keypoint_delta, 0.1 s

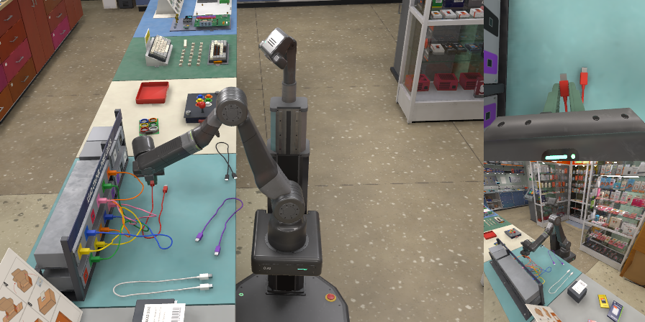R -380 1164 1667, -4 91 41, 99 0 11, 15. Base. Camera 1228, -2 54 84, 100 3 0

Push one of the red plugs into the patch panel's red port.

R509455482500499494469499498
